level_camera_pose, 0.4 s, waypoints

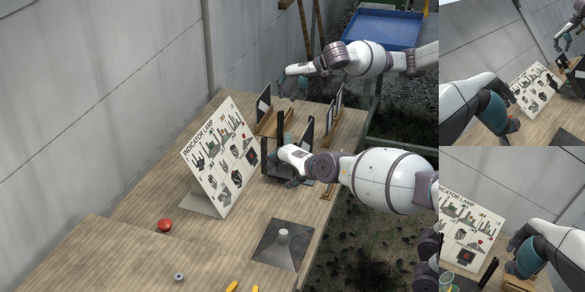R 211 994 1743, -28 96 4, -85 -27 46, 22, tips 21 37 153, 33 79 155, 9 79 154. L 131 938 1166, -27 91 32, 59 42 -69, 37, tips 22 -29 153, 34 -87 155, 9 -87 155. Base. Camera 2029, -4 57 82, 100 6 0
R553748686472596504415473546022t500500500i500500500m500500500 L533735541473591532559542431037t500500500i500500500m500500500 B500500500

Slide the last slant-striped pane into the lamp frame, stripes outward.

R540757721498594533411483543025t500498500i500502500m500502500 Lt500500501
